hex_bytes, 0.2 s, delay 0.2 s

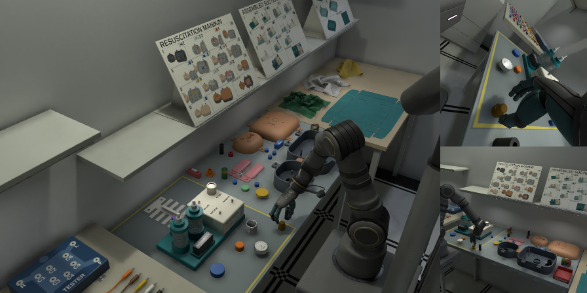R 218 967 1011, 0 100 0, -91 -1 -42, 39, tips 13 13 105, 20 65 105, 5 65 105. Base. Camera 1018, 0 55 84, 100 0 0

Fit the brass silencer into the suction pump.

80280B85C800800800831800800800800800800800800800800800800
